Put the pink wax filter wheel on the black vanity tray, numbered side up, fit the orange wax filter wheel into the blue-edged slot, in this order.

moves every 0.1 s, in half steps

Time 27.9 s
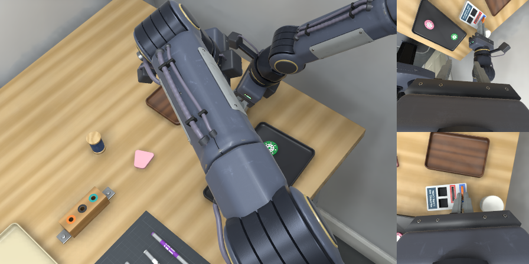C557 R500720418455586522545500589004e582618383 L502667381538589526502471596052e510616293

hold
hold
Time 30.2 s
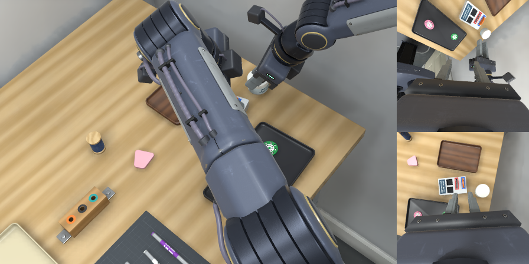C557 R510699412455586522545500589024e598605375 L502667381538589526502471596052e510616293

hold
hold
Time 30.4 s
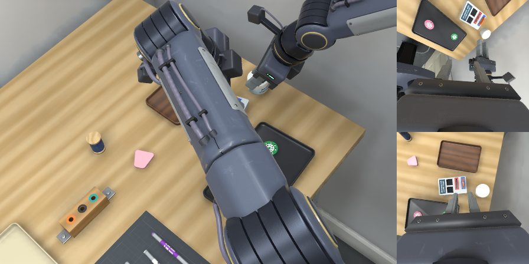C557 R510699412455586522545500589024e598605375 L502667381538589526502471596052e510616293

hold
hold
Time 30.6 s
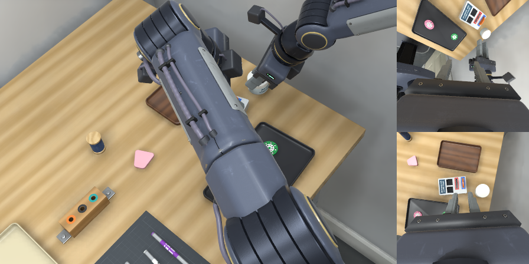C557 R510699412455586522545500589024e598605375 L502667381538589526502471596052e510616293

hold
hold
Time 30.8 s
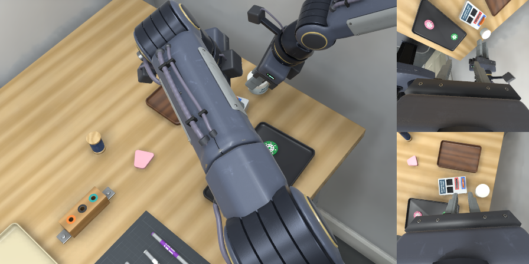C557 R510699412455586522545500589024e598605375 L502667381538589526502471596052e510616293

done
